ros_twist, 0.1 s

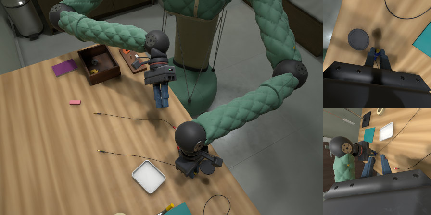R 825 114 947, 74 38 -56, -10 -76 -64, 22. L 956 281 795, 9 19 -98, 92 -39 0, 15. Camera 1261 279 1592, -54 -20 -82, -36 93 0

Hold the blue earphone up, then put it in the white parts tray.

right_twist: {linear: {x: 0.000, y: 0.001, z: 0.000}, angular: {x: 0.00, y: 0.00, z: 0.00}}
right_gripper: {position: 0.022}
left_twist: {linear: {x: 0.000, y: 0.001, z: 0.000}, angular: {x: 0.00, y: 0.00, z: 0.00}}
left_gripper: {position: 0.011}
